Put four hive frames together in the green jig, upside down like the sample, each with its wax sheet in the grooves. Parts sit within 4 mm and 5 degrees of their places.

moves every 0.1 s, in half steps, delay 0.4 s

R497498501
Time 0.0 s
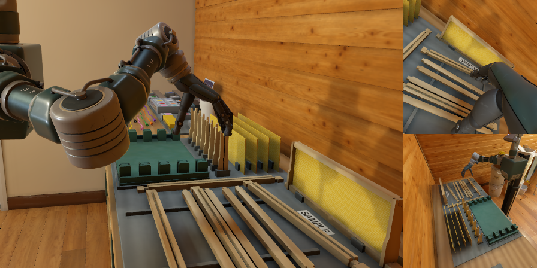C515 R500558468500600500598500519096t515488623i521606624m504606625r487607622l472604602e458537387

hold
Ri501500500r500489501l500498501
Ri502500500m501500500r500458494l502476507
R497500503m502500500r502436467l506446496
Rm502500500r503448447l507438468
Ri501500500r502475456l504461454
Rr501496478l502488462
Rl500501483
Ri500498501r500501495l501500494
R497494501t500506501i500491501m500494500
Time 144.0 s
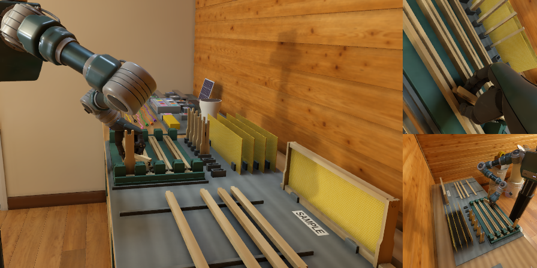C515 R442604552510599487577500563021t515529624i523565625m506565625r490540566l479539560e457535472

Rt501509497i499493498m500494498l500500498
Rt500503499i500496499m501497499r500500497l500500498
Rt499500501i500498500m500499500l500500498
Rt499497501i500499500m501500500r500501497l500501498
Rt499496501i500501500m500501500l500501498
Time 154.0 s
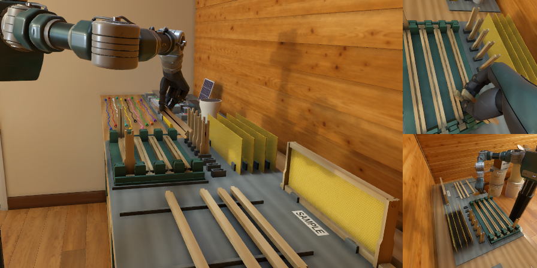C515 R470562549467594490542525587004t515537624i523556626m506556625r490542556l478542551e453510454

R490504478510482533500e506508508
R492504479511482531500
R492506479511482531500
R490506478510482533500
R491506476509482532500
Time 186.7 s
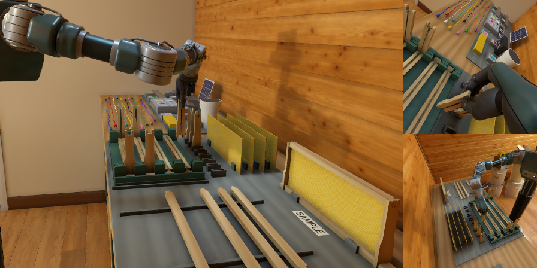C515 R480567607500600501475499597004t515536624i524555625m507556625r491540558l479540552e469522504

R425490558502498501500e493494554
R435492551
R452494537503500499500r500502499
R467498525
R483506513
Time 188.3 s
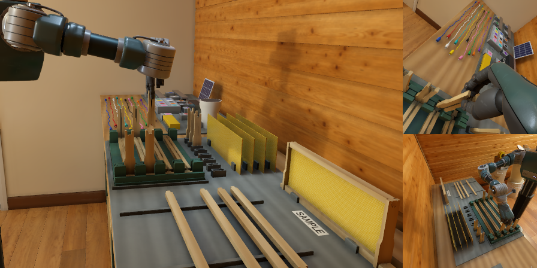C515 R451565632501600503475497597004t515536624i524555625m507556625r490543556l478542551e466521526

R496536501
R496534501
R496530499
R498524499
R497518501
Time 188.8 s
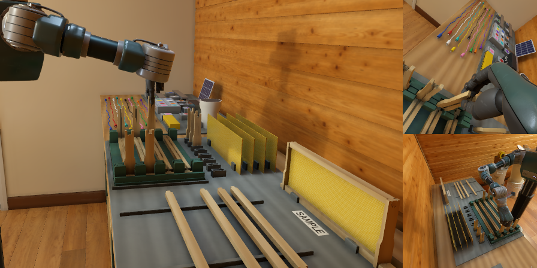C515 R451571632502600503475498597004t515536624i524555625m507556625r490543556l478542551e466524526

R497510501
hold
hold
hold
Rt501512496i498493497m499493496
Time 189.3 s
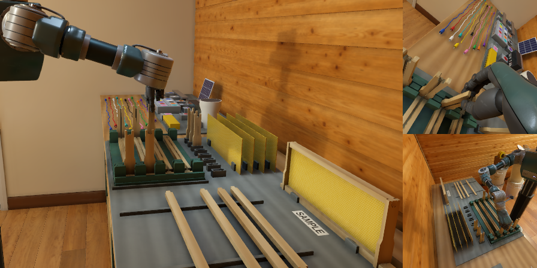C515 R451579632502600503476498597004t515536624i524555625m507556625r490543556l478542551e465528526

Rt500504499i499498499m500497499
Rt500499500i500501500m500501500
R496498501t500499500i500502500m500502500
Rt500499500i500502500m500502500
Rt500498500i500502500m500502500
Rt500495500i500506500m500506500r500499501l500499501
R497498501t500490500i500511500m500511500r500499502l500500503
R497488501t500490500i500512500m499512500r500498506l500499504e504488501
R497476501r500499504l501498506
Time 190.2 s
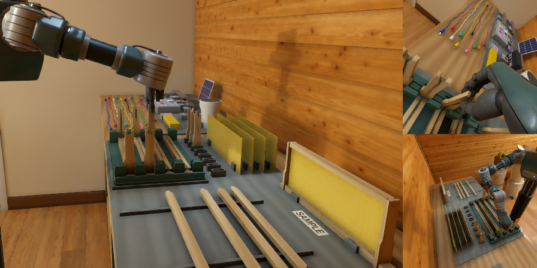C515 R450579632502600503476498597008t515534625i524557625m507558626r490543556l478542551e465529526

R498456499r500499507
R498444499r500499505l500499502
R505452497r500499503l500500502
R517470493r500500502
R537486484
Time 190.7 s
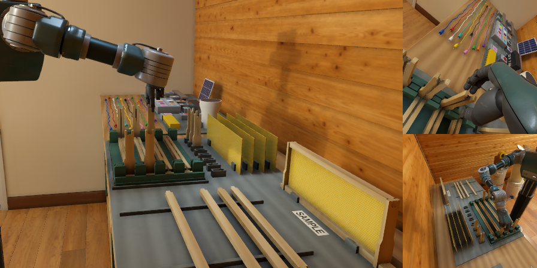C515 R451577632502600503475498597031t515524625i524570625m507570626r490541561l478541555e465526526

R558496477497500501500
R577500470l501499501
R589502464499498502500
R596506462e505498478
R599508460497498501500
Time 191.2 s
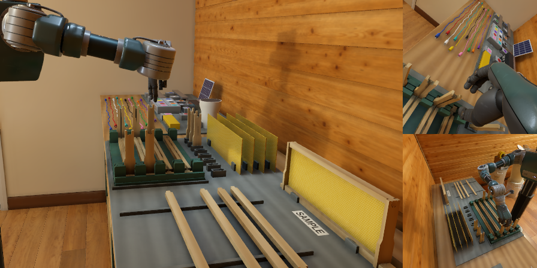C515 R457567629502600503475498597034t515522625i524571625m506571626r490540566l478540559e467522523

R596508463
R589508465
R572510471498500499500
R554514477
R527518488
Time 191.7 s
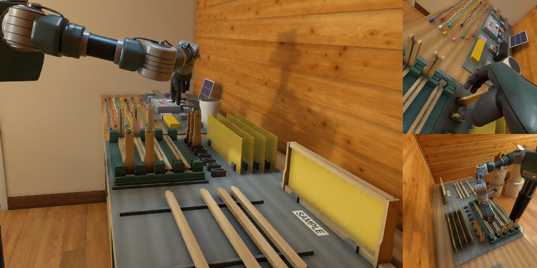C515 R480568620500600501474499597034t515522625i524571625m506571626r490540566l479539560e468522518

R510520495
R500512500
hold
hold
hold
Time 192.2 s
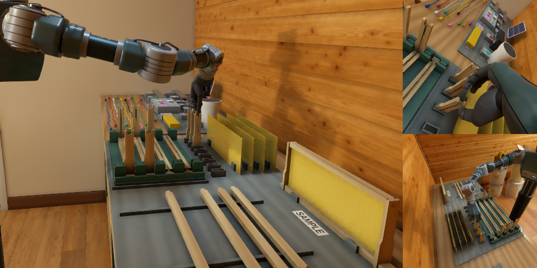C515 R498572613500600500474500597034t515522625i524571625m506571626r490540566l479539560e468523519

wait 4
R496506499t500506500i500495500m500494500
R498518499
R498532499t500506500i500495500m500494500
R498538499t500505500i500495500m500494500
R498534499t500505500i500495500m500494500
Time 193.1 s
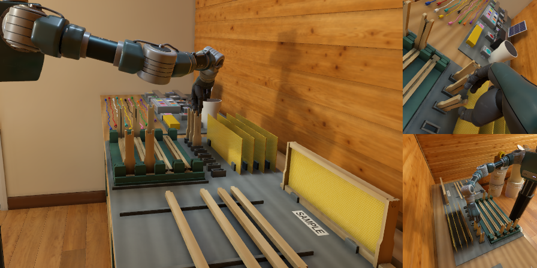C515 R498573613500600500474500597034t515522625i524571625m506571626r490540566l479539560e467524519

R496526501t500505500i500495500m500494500
R496512501t500505500i500495500m500494500
Rt500505500i500495500m500494500
Rt500505500i500494500m500494500
Rt500501500i500494500m500499499
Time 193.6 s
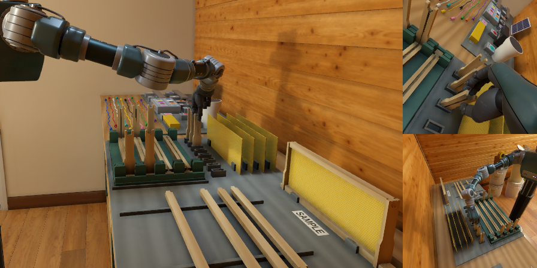C515 R498582613500600500474500597015t515531625i524563625m506561626r490540566l479539560e466528520

Ri500494500
Rt500509497i499497498m500495497r500500499l500500499
Rt501517495i498496498m499492497r500500497l500500498
Rt502522492i498494496m499490496l501500497
R496488501t502520493i498492497r500500497e503488503
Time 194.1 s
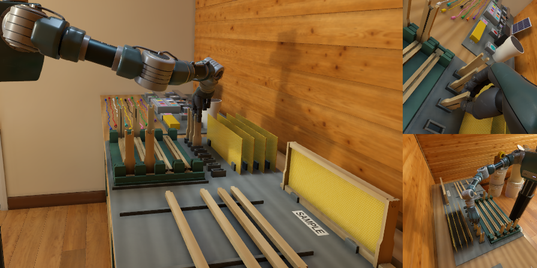C515 R498583613500600500474500597007t515534625i524556626m506556626r490540566l479539560e466529520

R496474501r500500497l501501497
R498450499m499490496
R494436500r500500497l500500498
R482438503r500500497l500500498
R470452507
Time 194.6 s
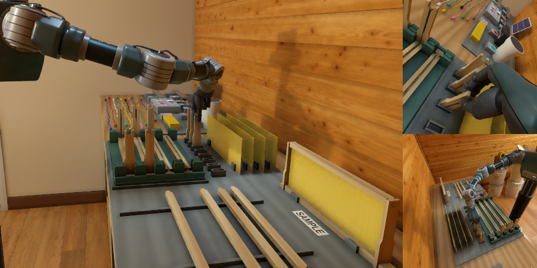C515 R498581613500600500474500597004t515536625i524556625m506555626r490540563l480539557e466528520

R453464514m500490495r500501497l500501498
R437472526502500501500
R420478541e500492513
R411482555502500501500r499501499l500501499e498490527
R412484566502500501500e493492540
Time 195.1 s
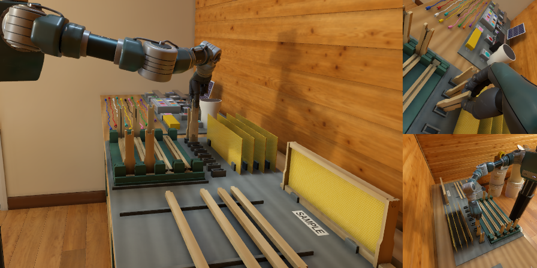C515 R494568614500600500474500597004t515536625i524556626m505555626r491540559l479540553e468522518

R421490569502500501500
R437496560502500501500r500501499l500501499
R452500544
R471506524502500501500
R486512510
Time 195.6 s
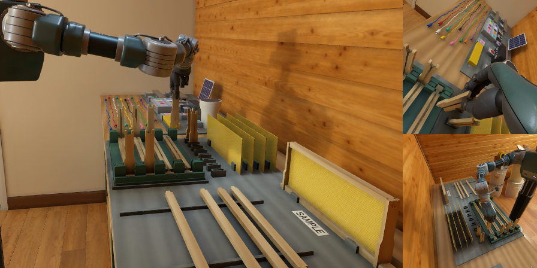C515 R474563627500600502474498597004t515536625i524556626m506555626r490542557l479541552e468519522

R494512504
hold
hold
hold
R496498501501498498500t501518493
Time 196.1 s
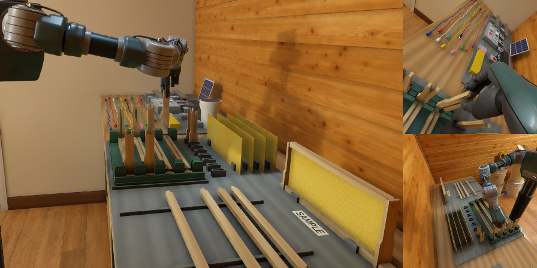C515 R465564635499600503474497597004t515536625i524556626m506555626r490542556l478542551e466520530

R496500501499496496500
R496500501499494496500
R494502500500494494500
R496504501499496496500
R496508499499496497500
R496512501499498497500
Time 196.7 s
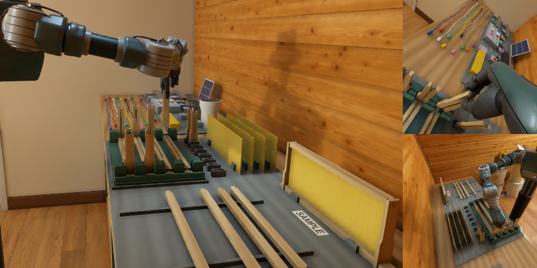C515 R465565636501600503472497596004t515536625i524556626m506555626r490542556l478542551e465521530

R496514501
R497512501
R498512499
R496508501
Rt500518494m500489494
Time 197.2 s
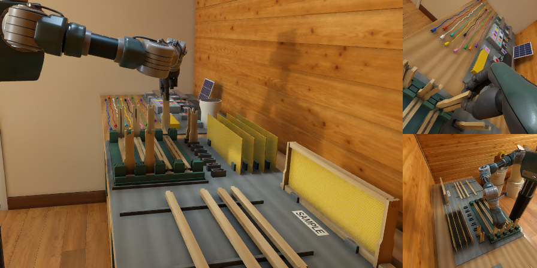C515 R465567636504600502469499595004t515536625i524556626m506555626r490542556l478542551e465521531

hold
hold
R498508499
R496516499
R496526499
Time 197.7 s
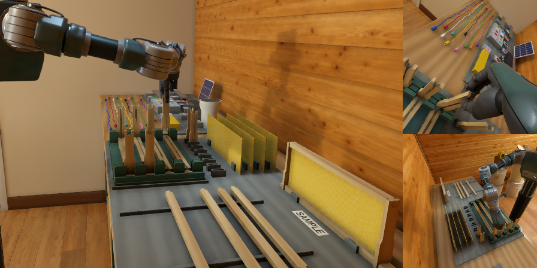C515 R465569636504600502469499595004t515536625i524556626m507555626r490542556l478542551e465522531

R497530501e497508503
R497528501
R497522501
R496520499
R496516499
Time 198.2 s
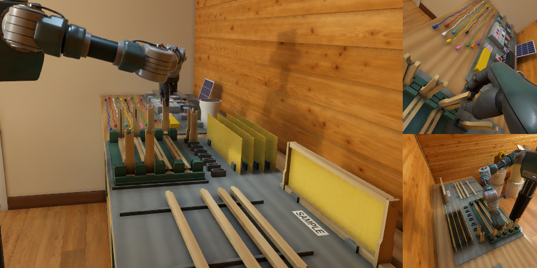C515 R465573635504600502469499595004t515536625i524555625m508554625r490542556l478542551e464524531

R496510501
R497504501
R497500501499500497500
hold
hold
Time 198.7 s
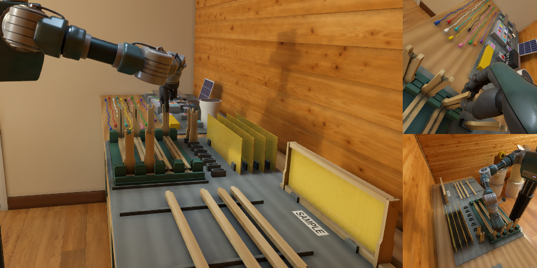C515 R465579635504600502469499595004t515536625i524555625m508554625r490542556l478542551e464526531

Rt500514495i499495498m498492496
Rt500505499i500498500m499497499
Rt500499500i500501500m500501500
Rt500499500i500501500m501501500
Rt500498500i500502500m501502500
Rt500498500i500503500m500502500
R496498499t500495500i500506500m500507500r500499501l500499501
R496496499t500491499i500510499m499512499r500497503l500500503
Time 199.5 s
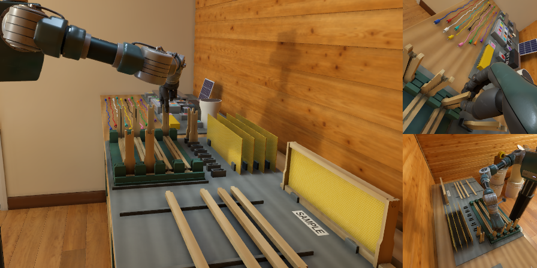C515 R465579635505600502469500595007t516534625i524556626m507556626r490542556l478542551e464526531

R496488501t500490499i500512499m499513499r500498506l500499504
R497476501i500509500m499509500l501497504
R496458501l501498505
R497446497t500499500r500500502l500500503
R495448484r500500502l500500503
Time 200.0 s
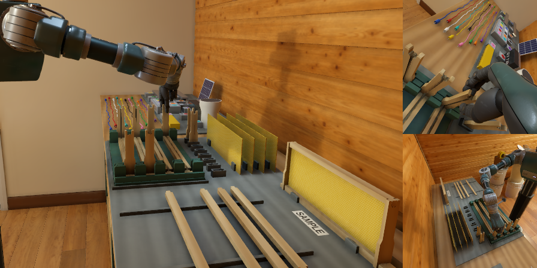C515 R465579635505600502469500595022t515527625i524564625m507565625r490540558l478542553e464526531

R495460465r500500502
R492474439r500500502
R492480420r500500502e517490419
R490482407e515490408
R488480400e510490402
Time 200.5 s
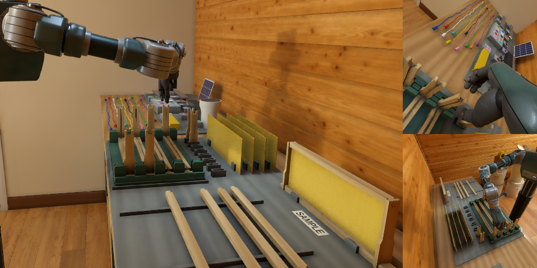C515 R464568633505600502469500595034t515522624i524571625m507571625r490540563l478540558e466522529

R486482399e504492403
R487482401
R489480402
R488480400
R488480400
